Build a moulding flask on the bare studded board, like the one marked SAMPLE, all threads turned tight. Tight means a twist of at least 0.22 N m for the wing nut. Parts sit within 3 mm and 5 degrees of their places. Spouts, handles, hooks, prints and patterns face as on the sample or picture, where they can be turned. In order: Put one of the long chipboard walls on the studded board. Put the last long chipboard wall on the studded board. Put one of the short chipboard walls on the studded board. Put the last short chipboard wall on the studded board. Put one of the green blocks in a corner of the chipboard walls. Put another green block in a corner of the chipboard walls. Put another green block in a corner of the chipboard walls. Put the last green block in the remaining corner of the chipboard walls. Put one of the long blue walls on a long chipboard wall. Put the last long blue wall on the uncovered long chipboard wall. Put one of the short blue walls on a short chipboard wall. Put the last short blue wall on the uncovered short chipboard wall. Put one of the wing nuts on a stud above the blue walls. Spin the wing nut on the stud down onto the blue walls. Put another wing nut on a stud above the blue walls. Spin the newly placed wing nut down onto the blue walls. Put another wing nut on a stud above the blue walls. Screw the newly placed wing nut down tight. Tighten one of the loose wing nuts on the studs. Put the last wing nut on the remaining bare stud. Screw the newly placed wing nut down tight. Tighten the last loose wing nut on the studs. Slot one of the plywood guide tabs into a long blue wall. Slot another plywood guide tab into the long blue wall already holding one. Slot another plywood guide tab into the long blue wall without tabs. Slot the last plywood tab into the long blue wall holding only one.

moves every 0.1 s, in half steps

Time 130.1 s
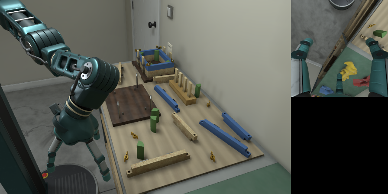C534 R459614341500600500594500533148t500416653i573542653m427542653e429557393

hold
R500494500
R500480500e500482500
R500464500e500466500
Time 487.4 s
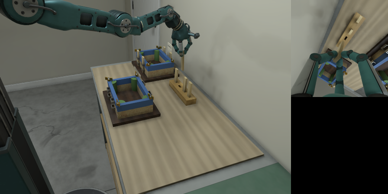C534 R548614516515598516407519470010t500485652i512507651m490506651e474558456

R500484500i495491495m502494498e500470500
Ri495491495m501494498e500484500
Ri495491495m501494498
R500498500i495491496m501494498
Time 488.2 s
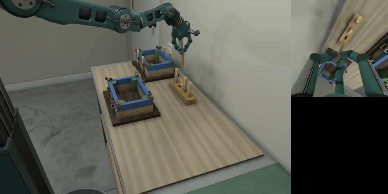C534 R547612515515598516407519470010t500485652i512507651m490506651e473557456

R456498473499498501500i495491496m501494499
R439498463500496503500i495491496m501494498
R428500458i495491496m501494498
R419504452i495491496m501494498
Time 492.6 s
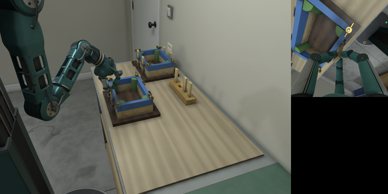C534 R456636464507598516409513461010t500485652i512507651m490506651e411610394

R501508499503500503500i495491496m501494498
R501512499i495491496m500494498
R500518500i495491496m500494498
R500522500i495491496m500494499
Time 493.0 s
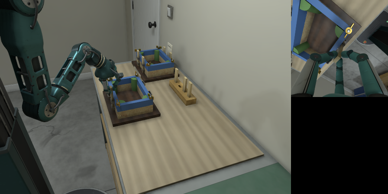C534 R456639464506598517408512462010t500485652i512507651m490506650e411610392

R500524500i495491496m501494499
R500526500i495491496m501494499
R500522500i495491496m501494498
R500516500i495491496m501494498
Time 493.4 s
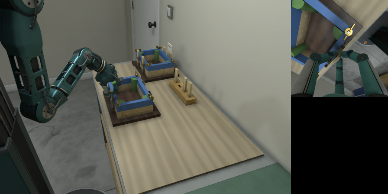C534 R456644464506598517408512462010t500485652i512507651m490506651e410609390

R500510500t500508496i497494497m500496499
Rt500502499i499499499m500499500
Rt500499500i501500500m499500500
Rt500499500i501501500m498501500
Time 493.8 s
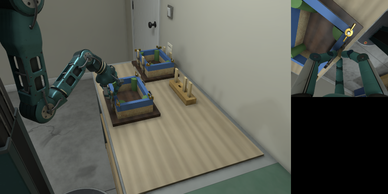C534 R457645464506598517408512462012t500483652i513507651m489506651e410609390

Rt500499500i502501500m498501500
Rt500498499i502501500m497502500
Rt500496500i504503501m495503501
Rt500496500m494503501
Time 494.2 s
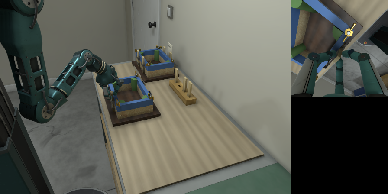C534 R456645464506598517408512462017t500481652i515508651m487508651e409609390

Ri504502501m495503501
hold
hold
hold
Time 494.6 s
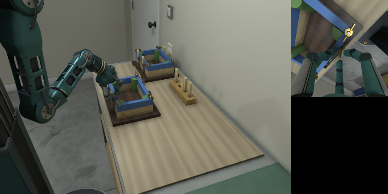C534 R456645464506598517408512462026t500478652i519511652m481511652e409609390

hold
hold
hold
R500484500
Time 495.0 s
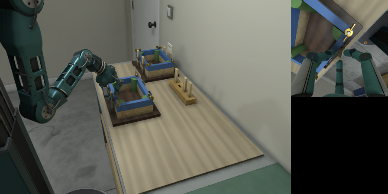C534 R456645464506598517408512462027t500478652i519511652m481511652e409609390

R503466500t500497500i503502500m497502500
R509458502
R519458509
R542462520500502497500
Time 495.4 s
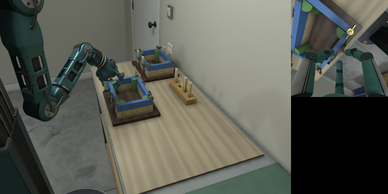C534 R458637464506598517408512462033t500475652i521512652m479512652e411610394

R566466528498502496500
R584470536498502496500
R591474540497504497500
R592478539497504497500
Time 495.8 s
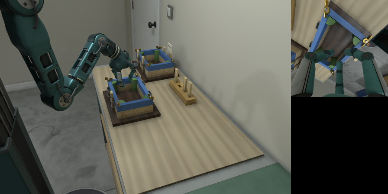C534 R476630472509598516408514464033t500475652i522513652m478513652e421610410

R592478539498502496500
R592480539500502494500
R592482539
R592484539500504497500
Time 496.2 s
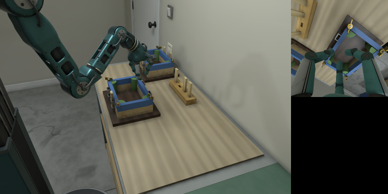C534 R496626480511598515408516465033t500475652i522513652m478513652e435605423

R592484539498504496500
R592486539500502494500
R592486539501502496500
R594486537501504496500
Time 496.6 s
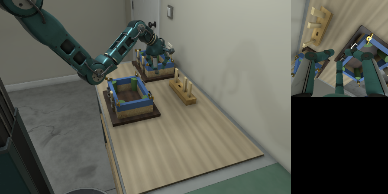C534 R517623488513598514407517467033t500475652i522513652m478513652e449596433

R594488540500504494500
R594490540
R591490540498502496500
R585492538500504494500
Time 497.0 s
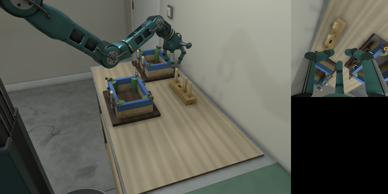C534 R538620497516598512407519468033t500475652i522513652m478513652e463582443

R575496534
R555500526501502496500
R536502517500502494500
R517504508
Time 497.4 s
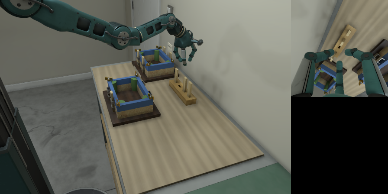C534 R551620502519598511407521470033t500475652i522513652m478513652e473567449

hold
hold
hold
hold
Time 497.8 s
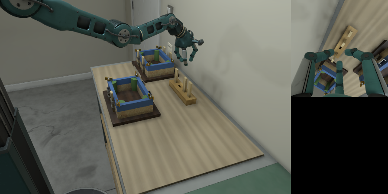C534 R552620502519597511407522470033t500475652i522513652m478513652e473567449

R500510500e501508501
R500524500e501522501
R500540500e501534501
R500550500e501536501
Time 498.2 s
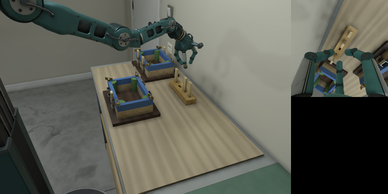C534 R552626502519597511407522470033t500475652i522513652m478513652e473571449

R500542500e501536501
R500534500e501536501
R500534500e501536501
R500536500e501536501
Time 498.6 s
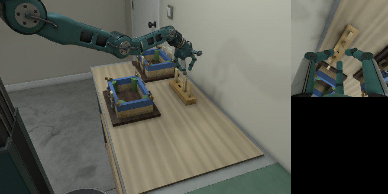C534 R552635502519597511407522470033t500475652i522513652m478513652e473579449

R500532500e501538501
R500522500e500538500
Re501522501
hold
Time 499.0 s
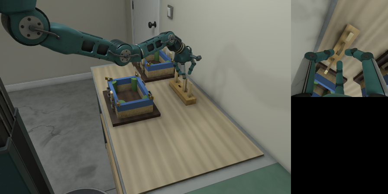C534 R552640503519597511407522470033t500475652i522513652m478513652e473586449

hold
hold
hold
R500506500
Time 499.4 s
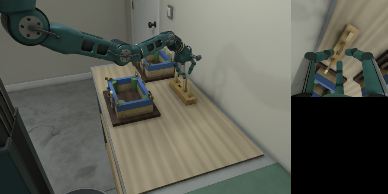C534 R552639503519597511407522470033t500475652i522513652m478513652e473586449

R500514500
R500520500
R500524500
R500526500
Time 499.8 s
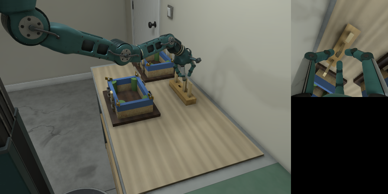C534 R552643503519597511407522470033t500475652i522513652m478513652e473585449

R500524500
R500518500
R500512500
R500508500
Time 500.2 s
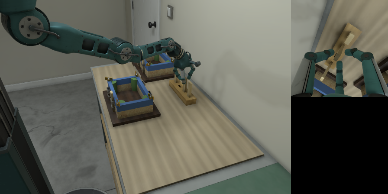C534 R552648503519597511407522470033t500475652i522513652m478513652e474584450

hold
hold
Rt500502500i498499500m502499500
Rt500508500i493496500m506496500
Rt500511500i490494500m510495500
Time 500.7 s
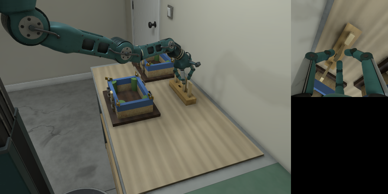C534 R552648503519597512407522470028t500478652i520511652m480511652e474584450

Rt500511500i490494500m510494500
Rt500502499i497498499m503498499
Rt500505497i494496496m506496496
Rt500509494i490494493m510494493
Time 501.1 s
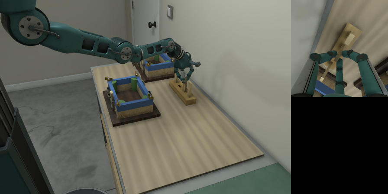C534 R552648503519597511407522470014t500484652i512507652m486508652e474584450

Rt500507497i495497497m506496496
Ri497498498m504497498
Rt500507497i498498499
Ri498498499
hold
Ri498498499m503496498
R500498500i498497499m503496498
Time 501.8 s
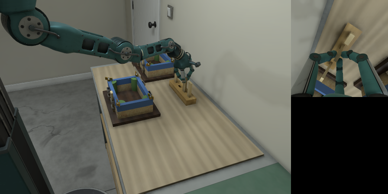C534 R552648503519597511407522470012t500484652i511506651m488507651e474584450

R500490500i499497499m503496498e501488501
R500476500i499497499m503496498e501472501
R500458500i499497499m502496498e500462500
R499448499t500508496i499497499m502495498e499460499
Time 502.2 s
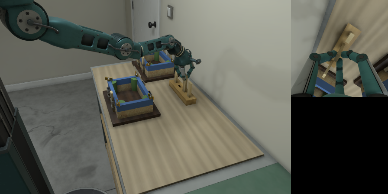C534 R552643503519597511407522470012t500484652i511506651m488507651e474579450

R499446499i499497499m502495498e499460499
R499452499i499497499m502495498e500458500
R500456500i499497499m502495498e501456501
R500464500i500497499m502495498e501454501
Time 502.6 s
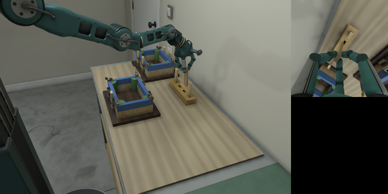C534 R552633503520597511407522470012t500484652i511506651m487507651e474569449

R500478500i500497499m502495498e503458503
Rt500508496i500497499m502495498e503480503
Ri500497499m502495498
Ri500497499m502494498
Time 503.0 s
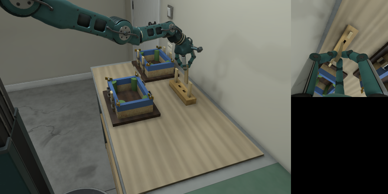C534 R552629503519597511407522470012t500485652i511507651m487507651e474564450

Ri500497499m502494498
Ri500497499m502494498
R493492499t500508496i500497500m502494498
R476480497499502501500i500496500m502494498
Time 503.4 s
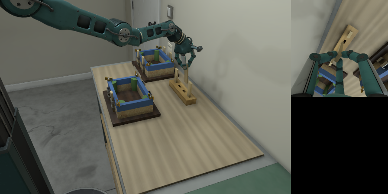C534 R551628502519597511407522470012t500485651i512507651m487507651e473566449

R454476493i500496500m502494498
R432476491500500503500t500509496i500496499m502494498
R413482491500500503500t500510495i498495498m504493497
R405484488500502503500t500511494i497494497m505492496
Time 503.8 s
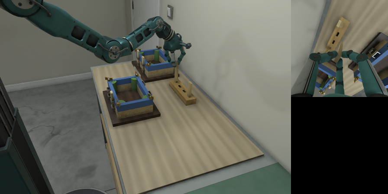C534 R535623501518598511406521471012t500485651i511506651m487507651e462581445

R399486489497502503500t500511495i497494498m505492496
R399490489t500509495i498494497m505492496
R399492489499502504500i498494498m505492497
R399494489i498494498m505492497
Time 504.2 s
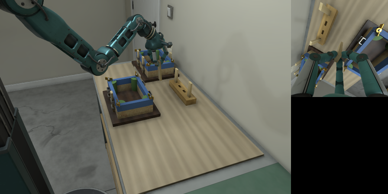C534 R512621498517598511406519472011t500485651i511506650m488507651e449592441

R399494489t500510495i498494498m504492496
R398496487499500504500i498494498m504492496
R396496489499502504500i499494498m504492496
R398498490i499494499m504492497
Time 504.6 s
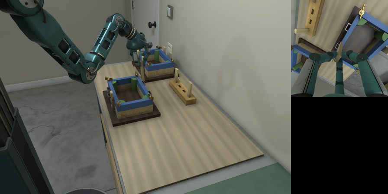C534 R490620495515598510405517473011t500485651i511506651m488507651e437599437

R398498490497502503500i499494499m504491497
R399500489i499494498m504492496
R399500489499502504500i499494498m504491496
R399502489i499494498m504492496
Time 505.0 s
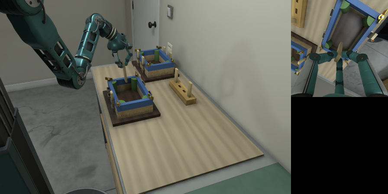C534 R467620493513599509405516474011t500485651i511506651m488507651e427603433

R401502490i499494499m504492497
R410504491499500504500i499494498m504492496
R428508493499502504500i499494498m504492497
R455516496i499493498m504492497
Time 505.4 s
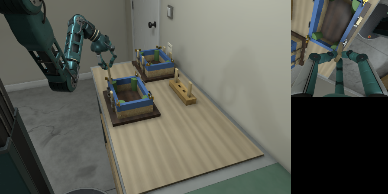C534 R449621491512599509404514475011t500485651i511506651m488507651e419605429

R479518499i499494498m504492496
R494512500499500501500i499494498m504492496
Ri499494498m504492496
Ri499494498m504492497
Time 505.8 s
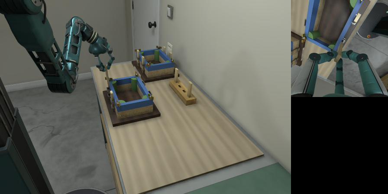C534 R448623491512599508404513475011t500485651i511506651m488507650e418606428

Ri499494498m504492497
R500500500499500501500i499494498m504492497
R501502499497500503500i499494498m504492496
R501502499496498504500i499494498m504492496
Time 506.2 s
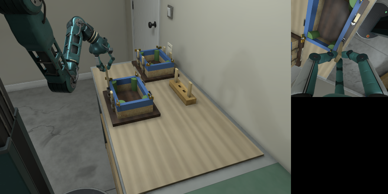C534 R448623491511599507404512475011t500485651i511506650m488507651e418606428

R500502500494498503500i499494499m504492497
R500502500494500503500i499494499m504492497
Ri499494498m504492497
R500500500t500511495i499493498m504492497
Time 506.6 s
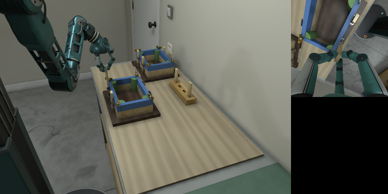C534 R448624491508600504404509474011t500485651i511506651m488507651e419605430

Ri499493498m504492496
Rt500510495i499494498m504492496
Ri499494498m504492496
R500502500i499494499m504492497
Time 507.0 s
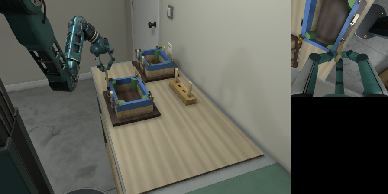C534 R448624491508600504404509474011t500485651i511506651m488507650e419605430

R500506500501498501500i499494498m504492497
R500512500i499493498m504492497
R500516500i499493498m504492496
R499518499i500494498m504492496
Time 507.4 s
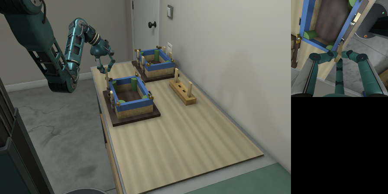C534 R448627491507600505404508473011t500485651i511506651m488507651e419606428

R500520500i500494498m504492496
R500524500i499493498m504492497
R500526500i499493499m504492497
R500528500i499493499m504492497
